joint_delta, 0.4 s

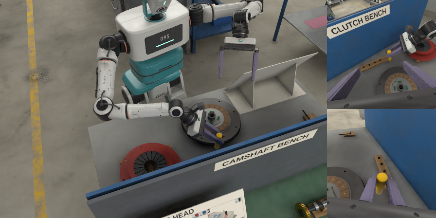R joints 68 33 -77 96 -124 44 21, 609 -1 151, 54 55 -63, 71 -70 0, 26. L joints 94 68 -70 127 -92 63 23, 483 160 345, 57 -48 -67, -64 -77 0, 128. Torso joints 361. Base. Camera 1128 -548 1203, -58 30 -75, 51 86 -5

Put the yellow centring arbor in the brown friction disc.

R518506491611587521416474 L500500500501499500501500 B500500500
